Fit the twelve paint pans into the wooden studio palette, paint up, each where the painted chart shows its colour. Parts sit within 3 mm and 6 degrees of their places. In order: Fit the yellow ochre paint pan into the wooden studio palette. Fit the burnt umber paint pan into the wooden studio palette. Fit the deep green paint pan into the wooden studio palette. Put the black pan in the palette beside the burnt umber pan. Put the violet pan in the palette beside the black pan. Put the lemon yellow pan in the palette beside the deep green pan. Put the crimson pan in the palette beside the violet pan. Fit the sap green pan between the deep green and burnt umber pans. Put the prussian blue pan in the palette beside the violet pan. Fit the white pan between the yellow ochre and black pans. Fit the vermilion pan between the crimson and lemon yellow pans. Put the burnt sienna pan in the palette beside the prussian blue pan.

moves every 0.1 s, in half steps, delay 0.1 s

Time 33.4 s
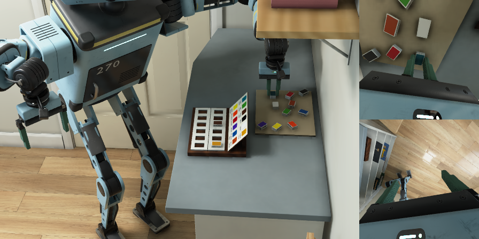C538 R394757562499600500419500441110e328705603 L574818690500600500401500510021e556743763

L500500500500500500495
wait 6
L500480500500500500504
L498462500500498500500
L488466496500488500500
L475482492502476500500
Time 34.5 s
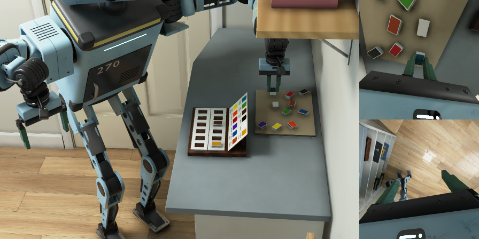C538 R394757563499600500419500441110e328705603 L574813690501600500400501508021e556742764

L463488488502468500500
L456488485500466500500
L452490485500464500500
L447490486500464500500
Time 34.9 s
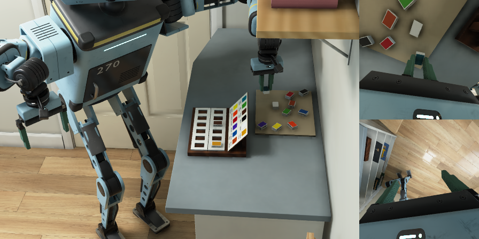C538 R394757562499600500419500441110e328705603 L565810688501600500401501484021e556742763

L447492486500464500500
L447494486500464500500e506490485
L447494486500466502500
L447494488500464502500
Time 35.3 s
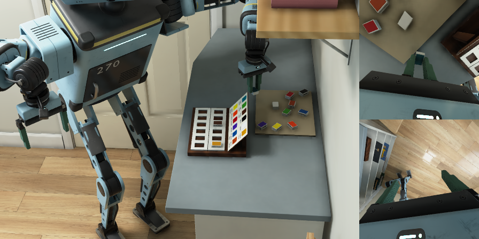C538 R394756562499600500419500441110e328705603 L554809685501600501409501458021e557741761

L445494490500464500500
L447494488500464500500
L447494488500464500500
L447494490500464500500
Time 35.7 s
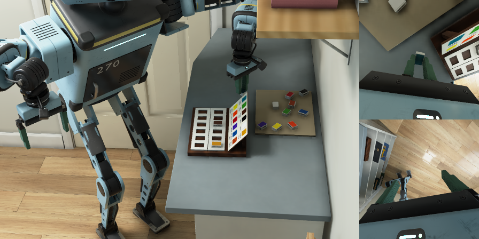C538 R394757563499600500419500441110e328705603 L542807682500600501424501435021e559740757

L447494488500464500500e509486467
L450494482500464500500
L454496473500464500500
L459502464500464502500
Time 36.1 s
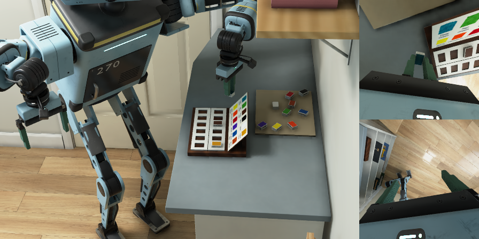C538 R394757563499600500419500441110e328705603 L531806679501600501444501417021e560737750

L466508458500464502500
L472510455500464500500
L476514458500466500500
L479516463498466500500e500494449
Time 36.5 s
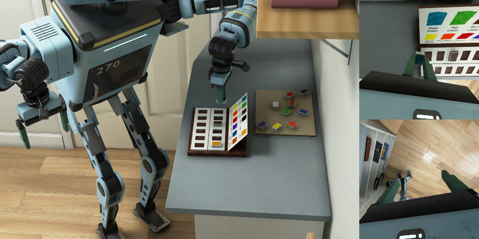C538 R394757562499600500419499441110e328705603 L523808669500600501468501405021e562736736

L484514471498468500500e498500461
L491510480500472500500e497502469
L495506491500482500500e500502488
hold
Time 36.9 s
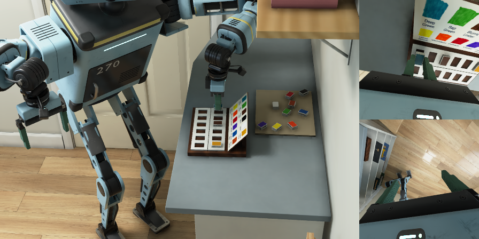C538 R394757562499600500419500441110e328705603 L520811664500600501490501400021e562736727

hold
hold
L502510502
L504518503
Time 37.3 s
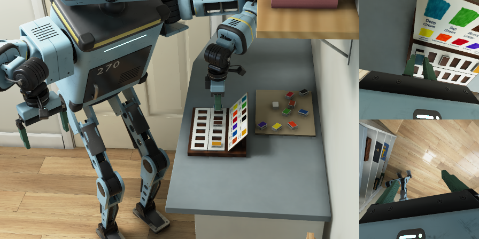C538 R394757563499600500419500441110e328706603 L520811664500600500492500400021e562736726

L502522502
L502522500500500498510
L500514500500500498508
L500506500500500500500
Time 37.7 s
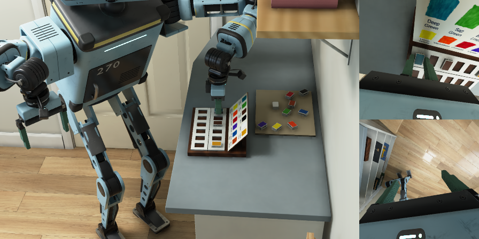C538 R394757563499600500419500441110e328706603 L521815664500600501492501400029e562739726

L500500500
hold
hold
hold
L500486500
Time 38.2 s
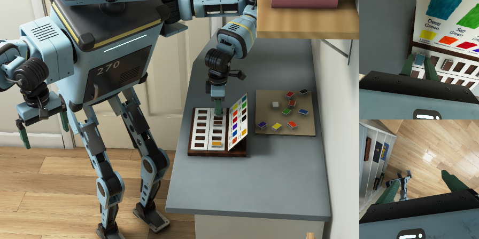C538 R394757563499600500419500441110e328706603 L521816664500600500492500400029e562739726

L501472504500500500505
L511468520500492498500
L522472542500486498500
L537472562500482498500e497494585
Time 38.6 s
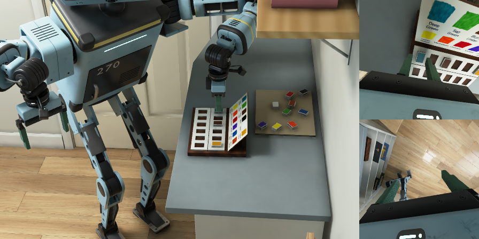C538 R394757562499600500419500441110e328706603 L522811666501600500494500400034e562737729

L551474576501480496500e492498606
L572482570503480496500e486510609
L589492554503480496500e484516593
L602500532503480496500e484512564
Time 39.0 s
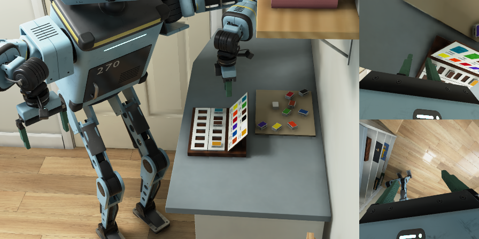C538 R394757563500600500419500441110e328705603 L533806680503600501508501400034e560738751

L609508516501478496500e488510537
L612510509501478496500e495506519
L612510509503480496500
L612510509501480496500
